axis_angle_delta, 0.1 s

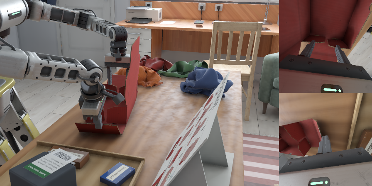R 429 -236 70, 4 33 -94, -12 -94 -33, 0. L 464 142 86, 0 0 -100, -99 17 0, 68. Base. Camera 579 -1168 534, -2 93 -35, 100 2 1

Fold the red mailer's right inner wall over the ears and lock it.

right position: 0.5 2.9 2.6; rotation: 0.99 -0.07 0.07 4.3
left position: 0.0 0.2 -1.5; rotation: 0.30 0.95 -0.01 1.6; gripper: 6.9
base: 0.0 0.0 0.0
